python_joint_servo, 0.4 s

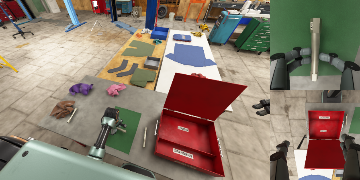R joints 8 133 118 -47 79 110, 371 -384 1393, 0 0 -100, 0 100 0, 126, tips 0 -75 146, 12 74 147, -12 74 147. L joints -9 -4 105 -4 -95 -10, 365 218 888, 0 0 -100, -99 16 0, 15, tips 0 18 129, 12 -15 131, -12 -13 130. Torso joints 896. Base. Head 14 49. Camera 128 18 1655, 64 16 -75, 25 -97 0
right.servo_j([0.146, 2.327, 2.057, -0.823, 1.381, 1.924])
right.gripper.move(0.126)
right.move_thumb(0.000, -0.075, 0.146)
right.move_index(0.012, 0.074, 0.147)
right.move_middle(-0.012, 0.074, 0.147)
left.servo_j([-0.166, -0.070, 1.825, -0.069, -1.657, -0.183])
left.gripper.move(0.015)
left.move_thumb(0.000, 0.018, 0.129)
left.move_index(0.012, -0.015, 0.131)
left.move_middle(-0.012, -0.013, 0.130)
torso.move(0.896)
base.move(0.000, 0.000, 0.000)
head.move(0.250, 0.851)

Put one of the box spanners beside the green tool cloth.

left.servo_j([-0.160, -0.113, 1.799, -0.113, -1.637, -0.101])
left.gripper.move(0.000)
left.move_thumb(0.000, 0.015, 0.128)
left.move_index(0.012, -0.012, 0.129)
left.move_middle(-0.012, -0.011, 0.129)
